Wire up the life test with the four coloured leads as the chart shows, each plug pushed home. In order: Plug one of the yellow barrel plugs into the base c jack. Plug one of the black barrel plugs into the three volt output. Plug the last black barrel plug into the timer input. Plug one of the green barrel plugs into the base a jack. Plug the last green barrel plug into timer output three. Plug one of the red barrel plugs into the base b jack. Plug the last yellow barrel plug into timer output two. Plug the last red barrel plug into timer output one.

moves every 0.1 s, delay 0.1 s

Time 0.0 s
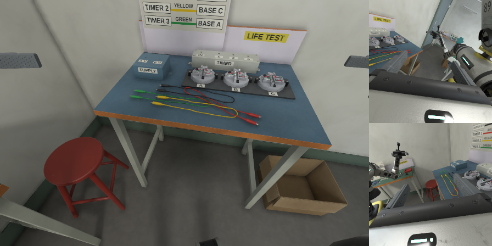C547 R578539318406507533533502594110e612578244 L446527298598507517518478404110e391579244 E489547

hold
E508509
E524529
E541549
E545554
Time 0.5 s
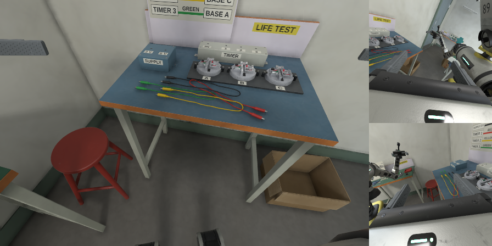C551 R583538314408507538539502592110e612576238 L450526302599507511513478403110e392578251 E492551

E533539
hold
hold
hold
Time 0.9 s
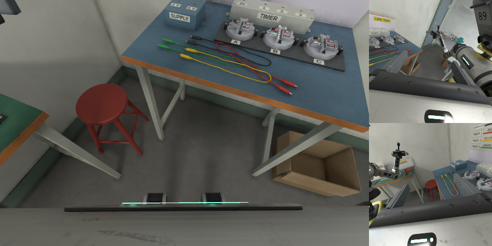C560 R593536304414507551551502586110e612574225 L460523310600507498499478402110e396576267 E500560

hold
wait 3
R500495500e500495500 L500495500e500495500
R500487500e500487500 L500487500e500487500
R500479500e501480500 L500480500e500480501
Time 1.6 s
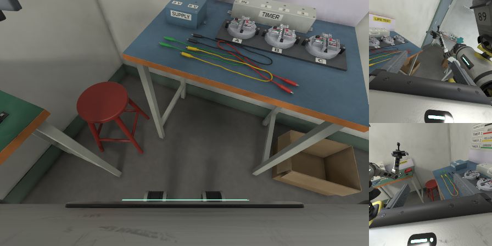C561 R594535304414507551551502586110e612574224 L460523310600507497499478402110e396575268 E500560

R500476500e501478501 L500476500e499477502
R500476500e501478501 L500476500e499477502
R500480500e500480500 L500479500e500480500
R500486500e498483498 L500486500e501484496
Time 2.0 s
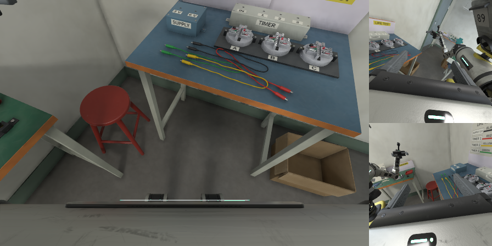C561 R594534304414507551551502586110e612573225 L460522310600507497499478402110e395575269 E500560

hold
hold
hold
hold
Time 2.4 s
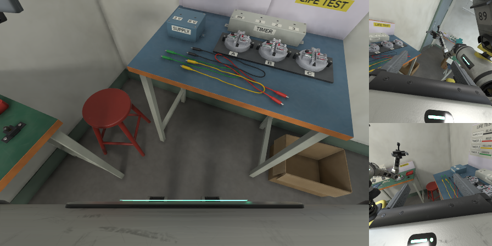C561 R594536304414507551551502586110e612574224 L460523310600507497499478402110e396576268 E500560

hold
B501500499
B507500496
B518500490
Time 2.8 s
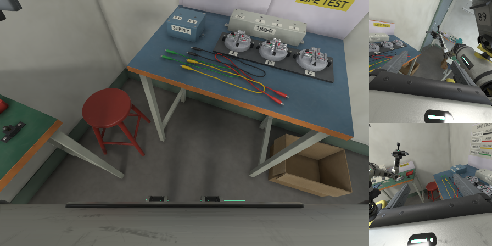C561 R594535304414507551551502586110e612574224 L460523310600507497499478402110e396575268 E500560

B530500482
B541499475
B549498470
R501500500 L501500501 B556498466
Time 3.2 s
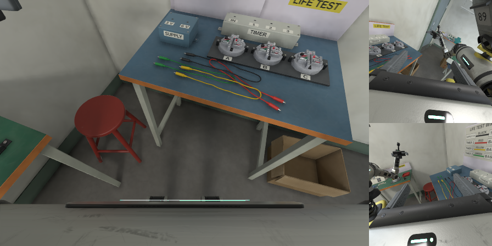C560 R594535304414507551551502586110e612574225 L460523310600507497499478402110e396576268 E500560

B561498463
B563498462
B563498462
B561498463
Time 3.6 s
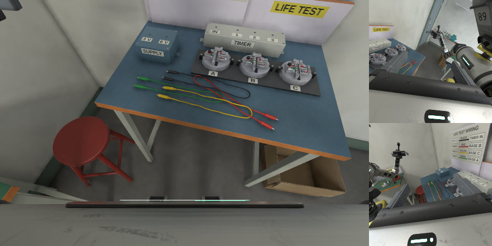C561 R594535303414507551551502586110e612574224 L460523310600507497499478402110e396575268 E500560

B556498466
R500500500 B550498470
B542499474
B532499480
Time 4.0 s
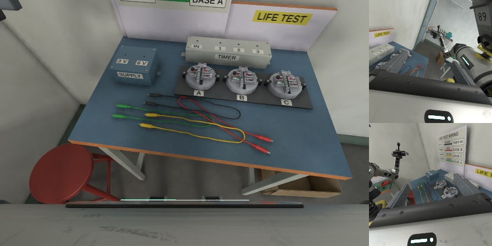C561 R594535303414507551551502586110e612573224 L460523310600507497499478402110e396575268 E500560

B520500487
B509500494
R499499499 L499499498
hold
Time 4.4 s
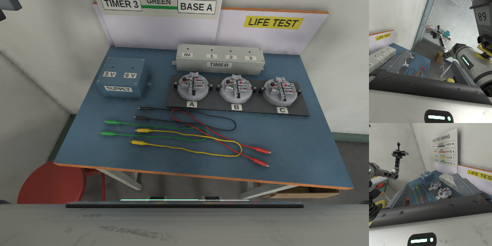C561 R594535303414507551551502586110e612573224 L460523310600507497499478402110e396575268 E500560

hold
hold
R492504501498497500460
R482510501494493501460
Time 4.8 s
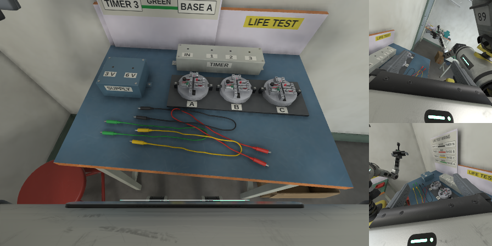C561 R594535304414507551551502586110e612573224 L460523310600507497499478402110e396575268 E500560

R468518502488487501460
R455524502483481501460
R450526503480477499464
R450527503479476497500
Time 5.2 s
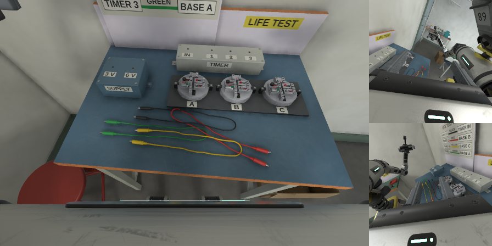C561 R580543304406513532533518592031e614571227 L460523310600507497499478402110e396575268 E500560

R456525502481479495500
R462521501485483493500
R465520501488485492500
R464520502490487492500
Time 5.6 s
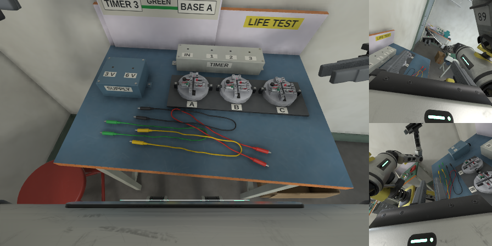C561 R560554305403523495505543590022e622560239 L460523310600507497499478402110e396575268 E500560

R458523503493487490500
R449528502497487489500
R443531503503490489500
R441532503509494490500
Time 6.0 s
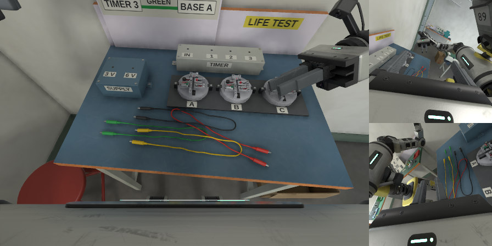C561 R541564306411535471494553584022e617563257 L460523310600507497499478402110e396575268 E500560

R441532503515498492500
R440532503520501494500
R440533504522503495500
R441533504523503495500e468524510
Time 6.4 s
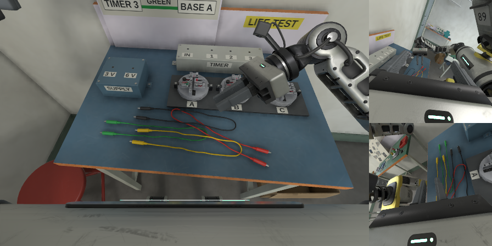C561 R514579307418552475495536593022e605572269 L460523310600507497499478402110e396575268 E500560

R445532503521503495500
R449531503518503495500
R461527503513502496500
R476523502508502498500
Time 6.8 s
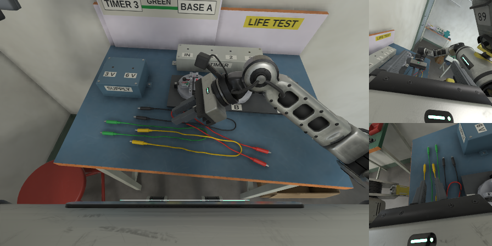C561 R490594308422563496500507600022e591582274 L460523310600507497499478402110e396575268 E500560

R488516501
R494508501
R498504501
hold
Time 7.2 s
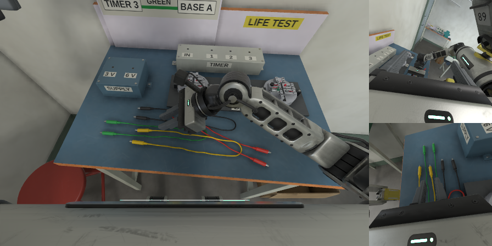C561 R483601309423564501502500600022e585585273 L460523310600507497499478402110e396575268 E500560

R500500500
hold
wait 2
R493503500500500500492
R485507501
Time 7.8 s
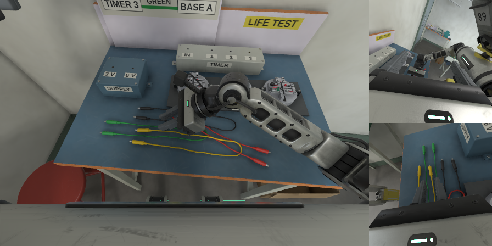C561 R483601309423564501502500600022e585585273 L460523310600507497499478402110e396575268 E500560

R476512501
R470517500
R476520500
R488519500
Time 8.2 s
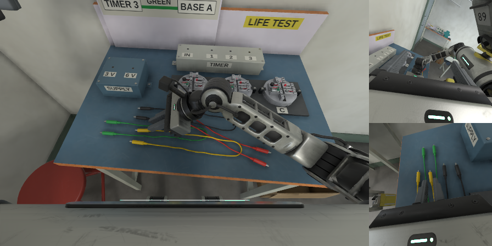C561 R473607309423564501502500600014e577588275 L460523310600507497499478402110e396575268 E500560

R496513500
R498507500
hold
hold
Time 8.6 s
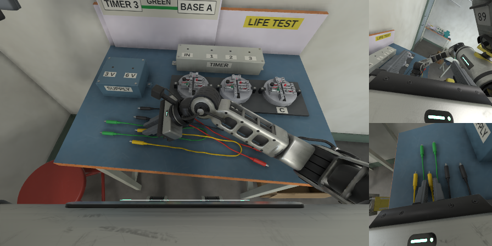C561 R469612309423564501502500600014e574590274 L460523310600507497499478402110e395575268 E500560

R500503500500500499493
R500503500500500499493
R499503500500500500490
hold
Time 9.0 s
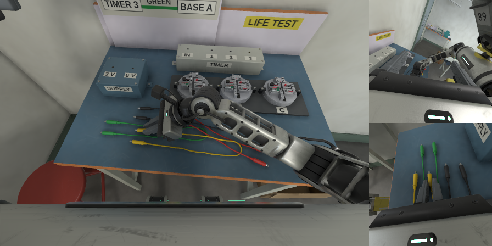C561 R469612309423564501502500600010e574590274 L460523310600507497499478402110e396575268 E500560

hold
R500503500500500499500
hold
hold
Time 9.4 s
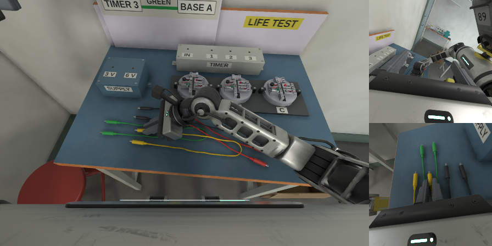C561 R469612309423564502502500600010e574590274 L460523310600507497499478402110e396575268 E500560

hold
hold
hold
hold
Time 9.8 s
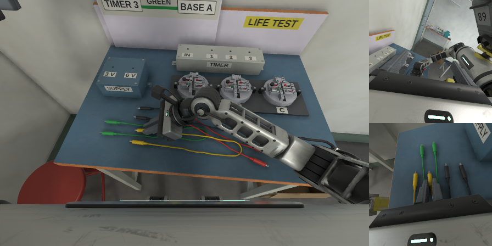C561 R469612309423564502502500600010e574590274 L460523310600507497499478402110e396575268 E500560

R500495500
R502485501501500499500
R513472503507499499500
R528467505513497498500
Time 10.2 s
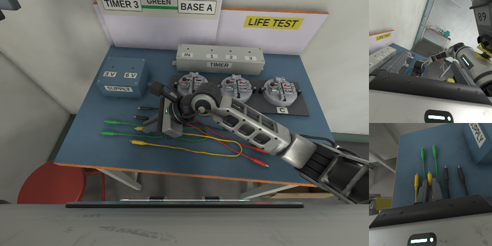C561 R470608309424565503501497600010e574589275 L460523310600507497499478402110e396575268 E500560

R545472508520496496500
R558480510526495493500
R564485511531493489500
R564487512532492486500
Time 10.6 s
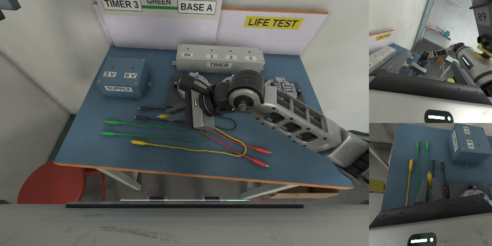C561 R492596313429567521493464593010e591581274 L460523310600507497499478402110e396575268 E500560

R564487515532491482500
R563487517531491478500
R561487520528490474500
R560488523525490471500
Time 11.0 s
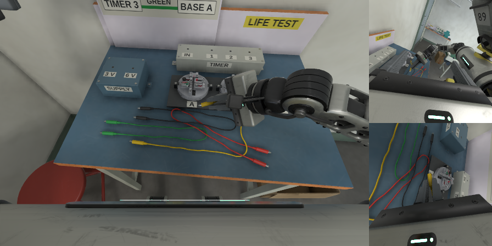C561 R520590320445570546465431564010e613565265 L460523310600507497499478402110e396575268 E500560

R561489523522489469500
R562489520519489467500
R563491514515488465500
R565493508510488464500
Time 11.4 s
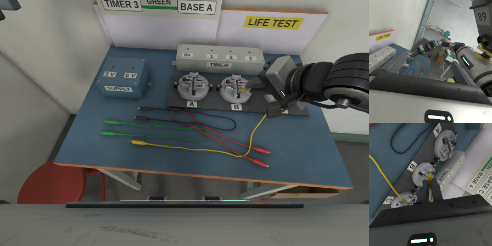C561 R548585329471573562424443532010e624548257 L460523310600507497499478402110e396575268 E500560

R567496504506488464500
R565501502502488466500
R550511505500491474500
R532520509499494483500
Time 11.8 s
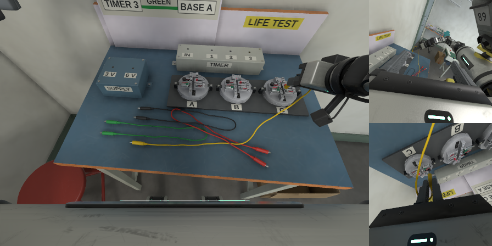C561 R577584331499576565402488513010e629534247 L460523310600507497499478402110e396575268 E500560

R515522511499497491500
R504519508499499496500
R500512505500500499500
R499505502
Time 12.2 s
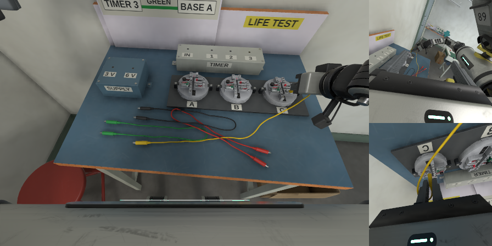C561 R582593334506577564400501508010e628536248 L460523310600507497499478402110e396575268 E500560

R499502500
hold
hold
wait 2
R500501500
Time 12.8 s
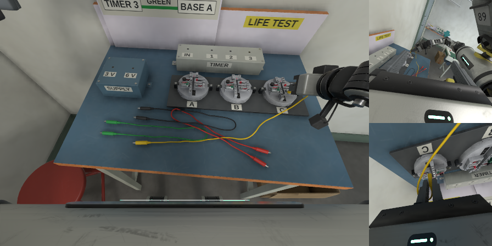C561 R582594335506577564400500509010e628537249 L460523310600507497499478402110e396575268 E500560

R501505500501500500500
R501510499502500500500
R500511499
R500509500
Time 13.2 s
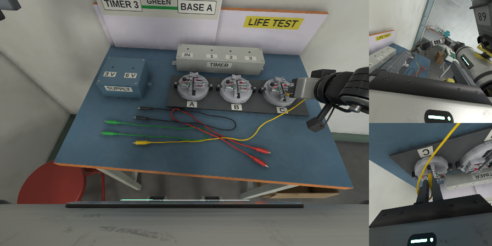C561 R582597334506576565400500509010e628538248 L460523310600507497499478402110e396575268 E500560

R500508500
R500508500
R500508499499500500500
R500510499498500500500
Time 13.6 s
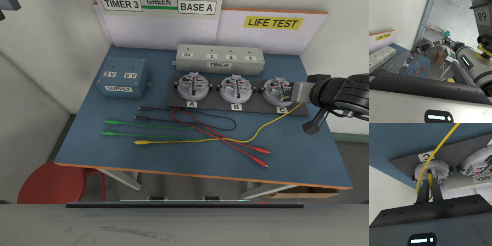C560 R582600335506575566400500508010e628539249 L460523310600507497499478402110e396575268 E500560

R500512498497500500500
R501514498
hold
R501510498
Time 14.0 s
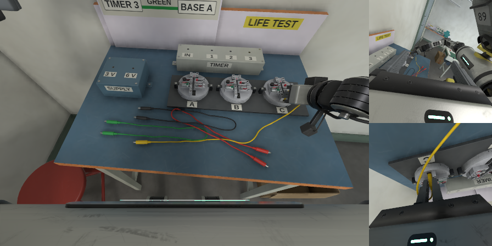C560 R582602335506575566400500508010e628540249 L460523310600507497499478402110e396575268 E500560

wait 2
R500505499498500501500
R500502500499500501500
R500500500
R500498501500500500500
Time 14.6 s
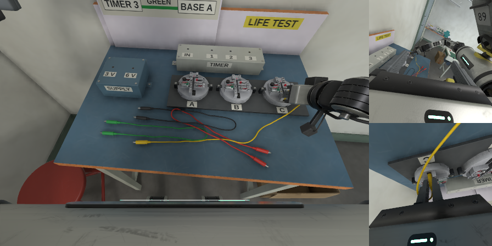C561 R582602335505575566400500508010e628540249 L460523310600507497499478402110e396575268 E500560

hold
hold
R500498501501500500512 L500500500500500500460
L500500500500500500460
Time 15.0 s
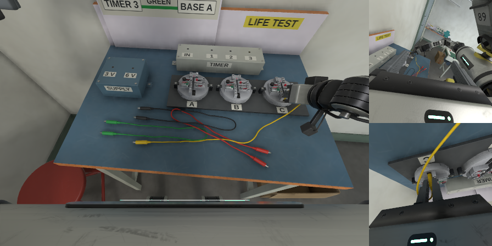C561 R582602335505576565400500508010e627540249 L460523310600507497499478402107e396575268 E500560

L500500500500500500460
L500500500500500500460
L500500500500500500470
hold
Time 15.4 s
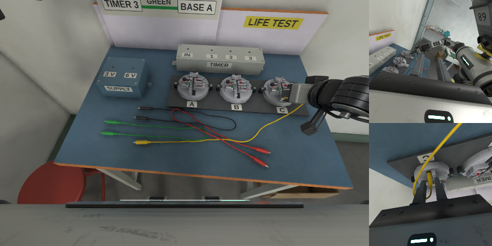C561 R582601335505575566400500508022e627540249 L460523310600507497499478402022e396575268 E500560

hold
hold
R500497497 L496503500500499501500
R499491492 L490507500501496502500
R490486487500502503500 L479514501502489504500
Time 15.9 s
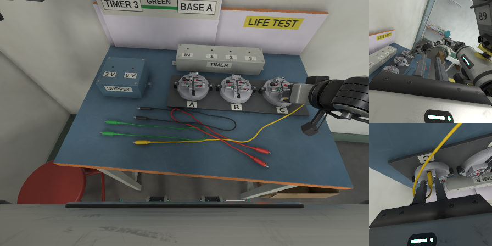C561 R582600334505575566400500508022e628540248 L458524310600508499501478402022e395575267 E500560

R474482483500504510500 L465524503502480508500
R457484485499507519500 L457530503502473513500
R444491491497511528500 L454532503501468516500e497509452
R439496497493513533500 L454532505499466516500
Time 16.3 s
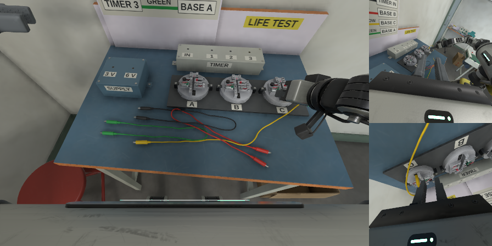C560 R568594328494576565404479517022e628538248 L443535312592522532536484408022e391578251 E500560

R441498499489514533500 L455531505497465516500
R445500499486514532500 L455530505494465516500
R448500500483515531500 L453530506491465515500
R448500501479515529500e478527527 L450532508489465514500
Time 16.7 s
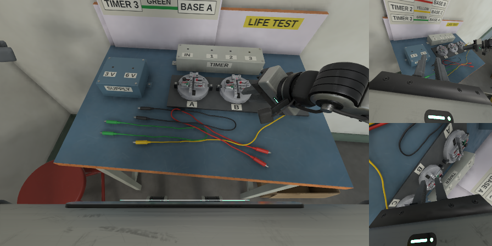C561 R542593327469578555431442544022e622552258 L422548314555544571580494441022e393581233 E500560

R449500501476515526500 L446534508488466512500
R449501500474515523500 L450532505488470509500
R448501500472516520500 L462528500490477506500
R446502501470516516500 L475521498493485504500
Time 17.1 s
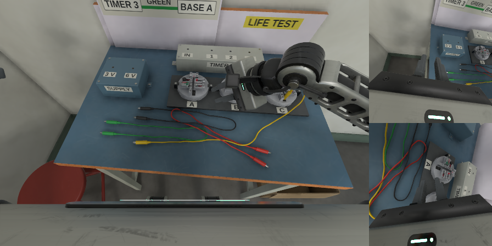C561 R519593327449579535469446578022e610565271 L400562316510563577599502485022e393580224 E500560

R442503502468516513500 L486512498496492502500
R442505502470515509500 L494506499
R445507501474513505500 L499502500500499500500
R456511500481509503500
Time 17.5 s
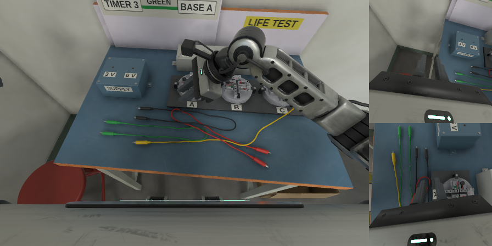C561 R494595328441580510498486599022e588574285 L395567315500567574600504496022e393579222 E500560

R473515500490505501500
R487515501497503500500
R494510501
R498504501500500500500
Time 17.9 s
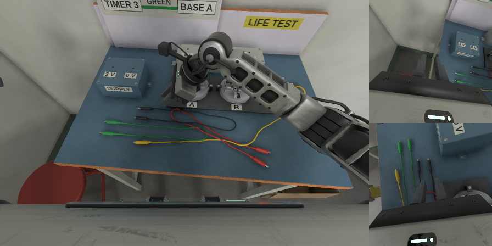C561 R483601328440580503505500600022e574577290 L395567315500567574600505496022e393580222 E500560

R500501500
hold
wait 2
R493503500
R485507501
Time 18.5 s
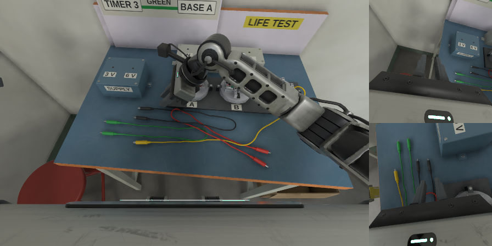C561 R483602329440580503505500600022e574577289 L395567315500567574600504496022e393580222 E500560

R476513502500499500500
R470517503
R476520502501499500500
R487519501
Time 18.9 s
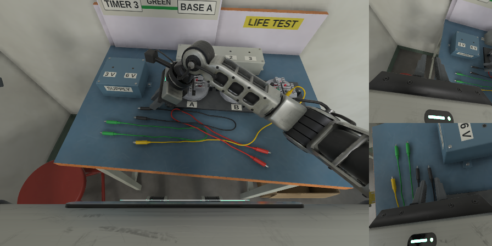C561 R473607329440580502504500600022e565578291 L395567315500567574600504496022e393580222 E500560

R496514500 L500500500
R499507500
hold
hold
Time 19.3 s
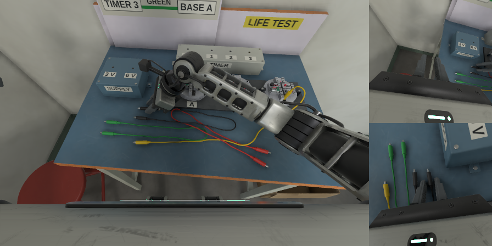C561 R469613330440580502503500600022e562580290 L395567316500567574600505496022e393580222 E500560

R500500500500500500478
hold
hold
hold
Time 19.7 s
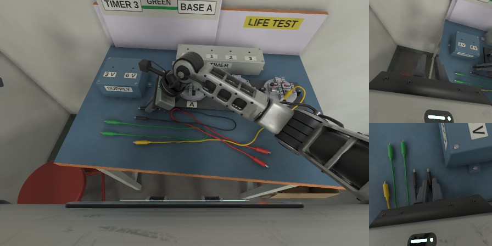C561 R469613330440580502503499600010e562580290 L395567316500567574600504496022e393580222 E500560

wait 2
R500492500
R500483500501498501500
R499473503509491501500
R499468506519484501500e505490509
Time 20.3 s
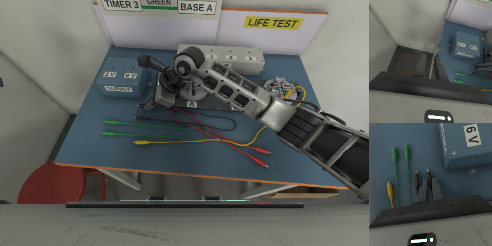C561 R469608330439579503500497600010e563578291 L395567316500567574600504496022e393580222 E500560

R498469509526478501500
R495471513529475500500
R491475517531474498500
R488479519532474497500
